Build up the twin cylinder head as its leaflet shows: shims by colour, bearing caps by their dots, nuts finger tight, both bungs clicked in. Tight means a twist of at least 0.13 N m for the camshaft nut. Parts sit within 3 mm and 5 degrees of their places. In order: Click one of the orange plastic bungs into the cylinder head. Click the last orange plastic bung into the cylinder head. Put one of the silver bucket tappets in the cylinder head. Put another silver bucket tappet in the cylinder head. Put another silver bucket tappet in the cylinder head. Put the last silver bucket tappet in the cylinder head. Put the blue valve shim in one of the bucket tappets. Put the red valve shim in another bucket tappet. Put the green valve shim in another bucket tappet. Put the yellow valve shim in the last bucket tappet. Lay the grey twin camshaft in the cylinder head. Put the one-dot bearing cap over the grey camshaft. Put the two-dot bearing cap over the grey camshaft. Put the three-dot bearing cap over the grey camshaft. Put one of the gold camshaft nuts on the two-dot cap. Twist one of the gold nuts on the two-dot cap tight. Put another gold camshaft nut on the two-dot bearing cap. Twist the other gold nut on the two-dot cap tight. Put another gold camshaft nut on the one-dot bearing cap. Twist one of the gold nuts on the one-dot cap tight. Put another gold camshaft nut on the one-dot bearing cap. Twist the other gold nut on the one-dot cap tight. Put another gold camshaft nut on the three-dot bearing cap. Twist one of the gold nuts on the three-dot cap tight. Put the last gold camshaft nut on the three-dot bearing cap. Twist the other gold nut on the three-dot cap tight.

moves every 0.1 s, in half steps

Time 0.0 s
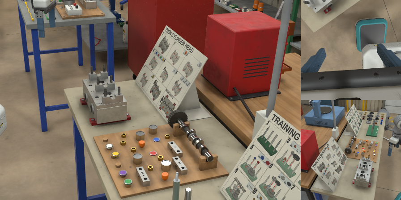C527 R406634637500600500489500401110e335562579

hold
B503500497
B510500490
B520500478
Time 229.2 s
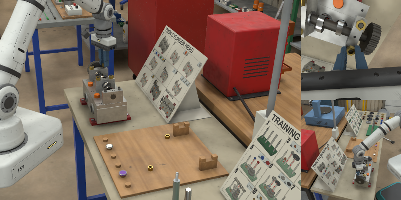C527 R453685680500600500429500570016e410583611

hold
hold
R500502500500546500500
R500500500500592500500
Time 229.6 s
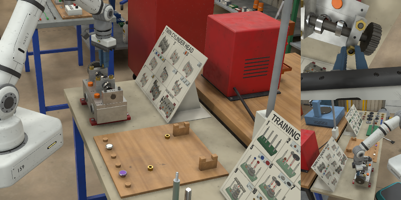C527 R453685680500600500437500578016e410583611

R500500500500616500500
R500500500500616500500
R500500500500616500500
R500500500500616500500
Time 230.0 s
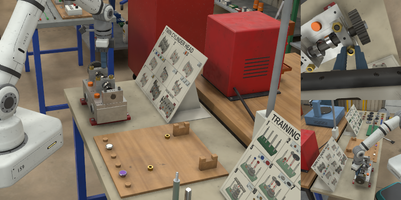C527 R454685680500600500515500599016e410583611

R500500500500616500500
R500500500502616502500
R500500500502616502500
R500500500500616500500
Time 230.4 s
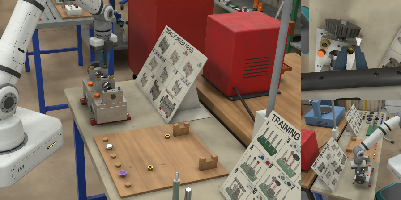C527 R453685680500600500583500555016e410583611

R500500500500616500500
R500500500500616502500
R500500500500616502500
R500500500500616502500
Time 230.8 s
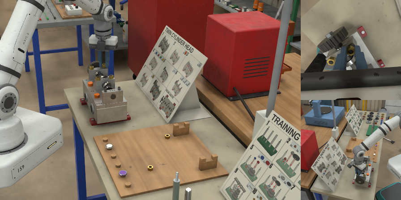C527 R453685680500600500597500476016e410583611

R500500500500616502500
R500500500500616502500
R500500500500616500500
R500500500500616500500
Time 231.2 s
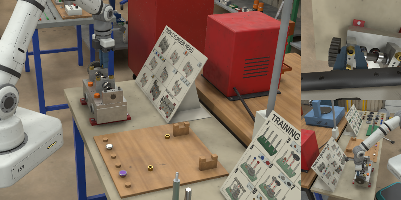C527 R453685680500600500547500412016e410583611

R500500500500616502500
R500500500500616502500
R500500500500616500500
R500500500500616500500
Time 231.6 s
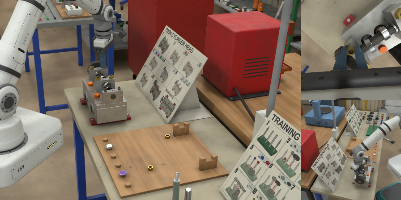C527 R453685680500600500466500406016e410583611

R500500500502616500500
R500500500500616500500
R500500500500616500500
R500500500500616500500
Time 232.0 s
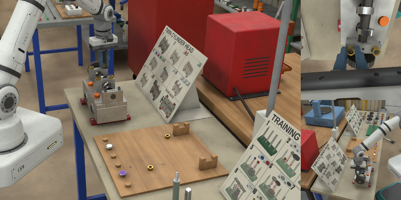C527 R453685680500600500407500462016e410583611

R500500500500616500500
R500500500500608500510
R500500500500570500507
hold
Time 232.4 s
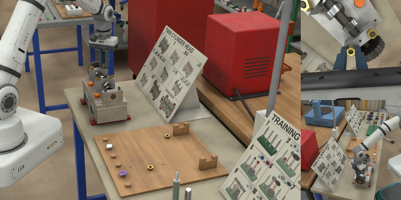C527 R453686681500600500405500532021e410583611

hold
R500500500500492500500
R500500498500452500500
R500500498500408500500
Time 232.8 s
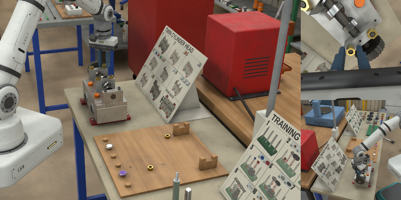C527 R453686680500600500402500521023e410583611

R500498500500384500500
R500498500500378500500
R500500500500378500500
R500500500500378500500
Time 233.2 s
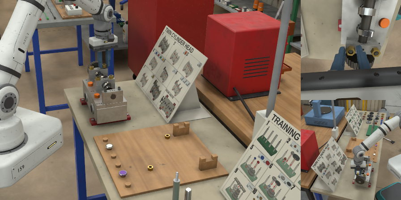C527 R453685680500600500420500440023e410583611

R500500500500380500500
R500500500500380500500
R500498500500378500500
R500498500500378500500
